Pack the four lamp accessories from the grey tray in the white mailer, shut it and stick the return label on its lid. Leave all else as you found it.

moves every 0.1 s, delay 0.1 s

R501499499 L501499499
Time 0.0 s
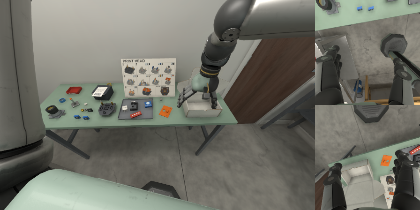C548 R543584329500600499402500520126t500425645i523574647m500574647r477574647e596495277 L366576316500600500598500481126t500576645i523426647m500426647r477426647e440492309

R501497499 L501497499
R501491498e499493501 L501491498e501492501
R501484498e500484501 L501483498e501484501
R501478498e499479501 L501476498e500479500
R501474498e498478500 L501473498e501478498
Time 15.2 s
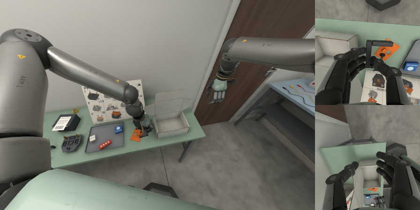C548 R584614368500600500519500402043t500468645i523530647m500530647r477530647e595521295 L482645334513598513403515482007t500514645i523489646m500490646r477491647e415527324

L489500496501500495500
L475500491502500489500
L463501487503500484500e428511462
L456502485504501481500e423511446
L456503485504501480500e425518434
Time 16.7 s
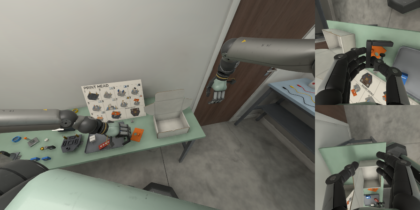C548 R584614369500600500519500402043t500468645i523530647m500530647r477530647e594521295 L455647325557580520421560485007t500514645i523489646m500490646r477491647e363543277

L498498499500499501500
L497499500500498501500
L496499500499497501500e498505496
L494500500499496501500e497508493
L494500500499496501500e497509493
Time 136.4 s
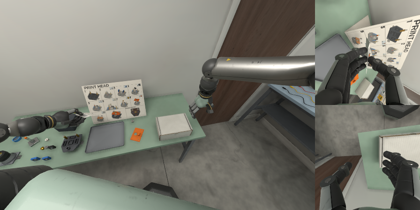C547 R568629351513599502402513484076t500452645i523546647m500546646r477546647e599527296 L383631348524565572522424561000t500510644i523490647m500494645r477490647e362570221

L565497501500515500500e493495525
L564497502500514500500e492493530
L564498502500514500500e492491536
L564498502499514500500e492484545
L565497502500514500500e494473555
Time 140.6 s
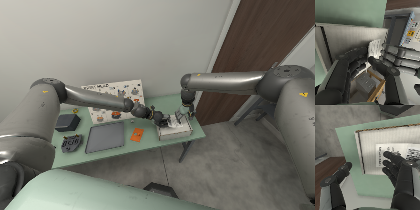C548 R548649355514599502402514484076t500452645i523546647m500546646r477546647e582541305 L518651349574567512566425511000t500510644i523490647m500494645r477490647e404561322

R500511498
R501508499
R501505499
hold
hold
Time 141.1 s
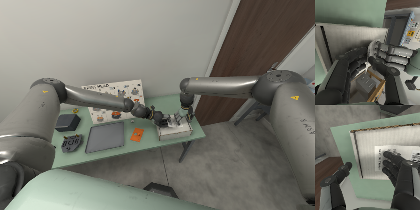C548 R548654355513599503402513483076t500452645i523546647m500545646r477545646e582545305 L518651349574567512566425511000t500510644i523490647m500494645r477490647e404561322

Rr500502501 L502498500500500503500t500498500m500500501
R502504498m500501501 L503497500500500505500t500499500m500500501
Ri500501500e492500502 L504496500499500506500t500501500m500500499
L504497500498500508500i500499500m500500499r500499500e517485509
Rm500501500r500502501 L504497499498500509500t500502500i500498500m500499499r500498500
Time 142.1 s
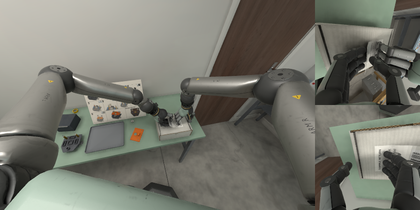C548 R548654355512599503402512484076t500452645i523546646m500546646r477546646e582544305 L520649350559580510579441513007t500514644i523486647m500489645r477486647e414552328

L494498499m500492501
Rm500500501 L491498498m500494501
L489498497
Rr500499501 L488497496t500501500m500497500
Rm500497500r500498501 L488496497m500502500
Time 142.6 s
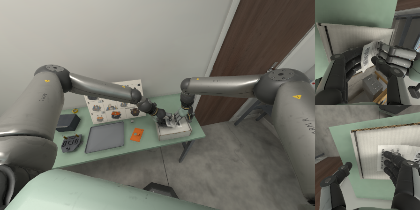C548 R547653355511599503402512483079t500452645i523547646m500549647r477550646e582543305 L516649349558581509580441513022t500519645i523482647m500478647r477482647e411551327

Rr500498501 L490497498m500504500
Rr500498501 L494499499
Rm500498500r500497501 L498499499
Rm500499500
Rr500496501
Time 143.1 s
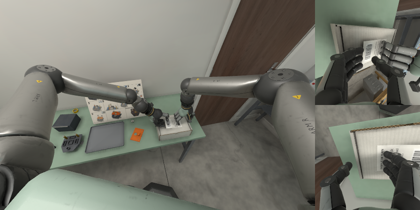C548 R548653355512599503402512484076t500452645i523547646m500546647r477548646e583544305 L512648348558581510580441513021t500519645i523482647m500481647r477482647e407550325

hold
Rr500495501
hold
Rr500495501
Rr500494501 L501500500
L502500500
hold
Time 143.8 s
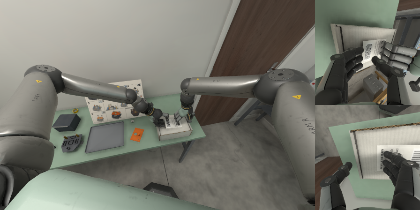C548 R548653355511599503402512483076t500452645i523547646m500546647r477548646e583544305 L512648348558581510580441513020t500519645i523482647m500481647r477482647e407550325

Rm500501500r500493501
hold
hold
Rr500492501 L491493498
R503502498 L479485497500500501500
R502497498 L466477498500500503500
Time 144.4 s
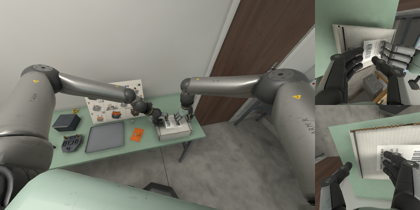C548 R547653355511599503402512483076t500452645i523547646m500546647r477548646e582544305 L511647348558581510580441514020t500519645i523482647m500481647r477482647e406550324

R500490498r500492501 L458472501499500505500
R492485497r500498500 L456470503499500505500e472478479
R484485495r500504500 L458472502499500505500e475479479
R480494494r500505499 L466479501499500505500
R481504495r500505499 L478486501499500504500
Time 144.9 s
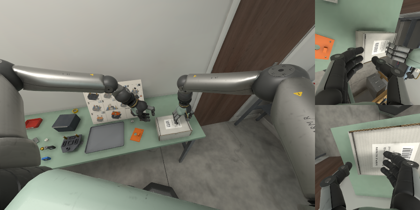C548 R544649354513599503402514484076t500452645i523547646m500546647r477541647e580541305 L489633349552585509584447514020t500519645i523482647m500481647r477482647e389539312

R489510497 L491493501
R496512498
R500510499 L502500499
R501508499
hold
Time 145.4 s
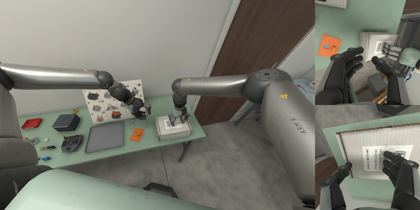C548 R538653353514599502402514484076t500452645i523547646m500546647r477546646e575544307 L483629350549587508585450515020t500519645i523482647m500481647r477482647e387537309

hold
R501497498r500501501 L500500500
R500491498i500499500
R492487497
R484489495
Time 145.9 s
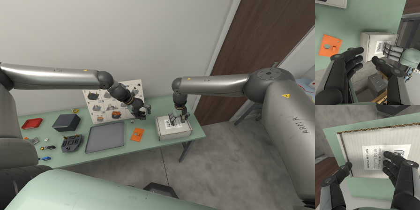C548 R538651353513599503402514484076t500452645i523546646m500546647r477547647e576544306 L483630350549587508585450515020t500519645i523482647m500481647r477482647e387537309

R480497494
R481505495
R489511497
R497513499
R501508499
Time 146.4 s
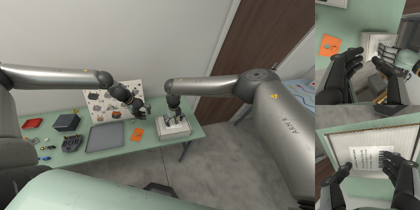C548 R529653351514599502402514484076t500452645i523546646m500546647r477546647e570545308 L483629350549587508585450515020t500519645i523482647m500481647r477482647e387537310

hold
R502497498
R502490498
R502481499
R505474498
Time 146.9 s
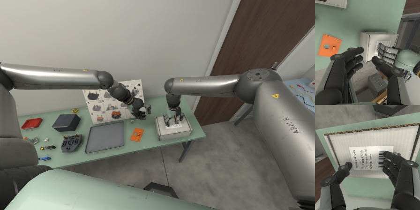C548 R529652351513599503402513484077t500452645i523546646m500547647r477547647e570545308 L483630350549587508585450515020t500519645i523482647m500481647r477482647e387537310

R517470492e514476495
R530469487e524466490
R541471483e535467485
R545474480e541476482
R544478480e540483481
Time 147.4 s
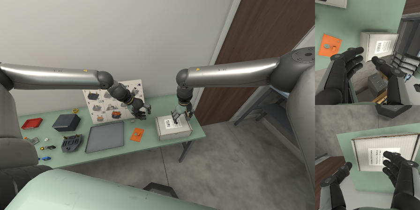C548 R543635346513599503402514484077t500452645i523546646m500547647r477547647e582530303 L483629350549587508585450515020t500519645i523482647m500481647r477482647e387537310

R538481482e533486482
R529485487
R519489491
R509495495
R503498498
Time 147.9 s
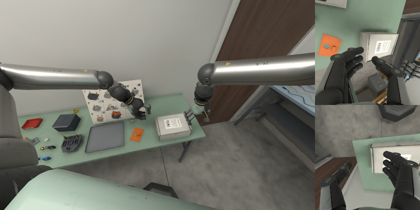C548 R558628339513599503402513484077t500452645i523546646m500547647r477547647e599523294 L483629350549587508585450515020t500519645i523482647m500481647r477482647e386537310

hold
hold
hold
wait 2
L500498498
hold
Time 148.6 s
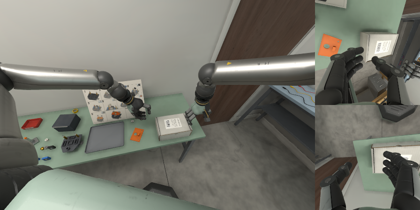C548 R559627339514599502402514484077t500452645i523546646m500547647r477547647e599523293 L483629350549587508585450515020t500519645i523482647m500481647r477482647e386537310

hold
hold
hold
hold
hold
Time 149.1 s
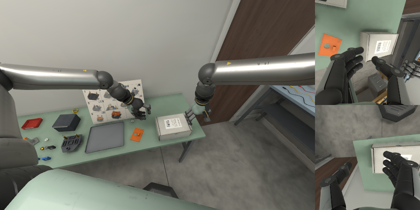C548 R559627339514599502402514484077t500452645i523546646m500547647r477547647e599523293 L483629350549587508585450515020t500519645i523482647m500481647r477482647e386537309

hold
hold
hold
hold
hold
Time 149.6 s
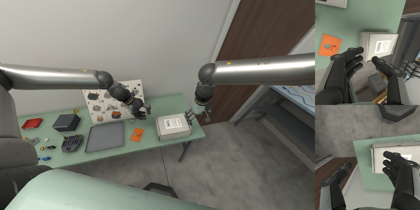C548 R559627339514599502402514484077t500452645i523546646m500547647r477547647e599523293 L483629350549587508585450515020t500519645i523482647m500481647r477482647e386537309

done
